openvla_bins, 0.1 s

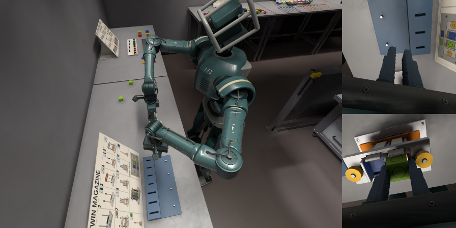R -112 8 1004, 0 67 74, -18 -73 66, 29. L -65 203 825, 2 69 73, -99 -11 12, 12. Base. Camera 919, -1 -67 -74

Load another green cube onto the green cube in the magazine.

128 128 128 128 128 128 126 128 128 128 128 128 128 28 128 128 128
